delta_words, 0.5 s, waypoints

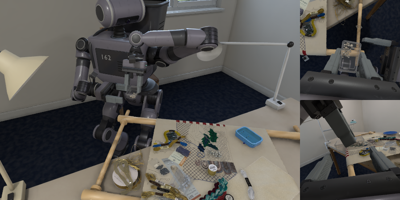R -116 453 729, 96 0 -27, -27 0 -96, 94. L -74 418 714, -10 94 -33, -96 -1 27, 45. Camera 628, 0 55 83, 100 0 0

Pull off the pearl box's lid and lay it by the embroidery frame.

R right 57 up 2 near 19 L right 0 close 10
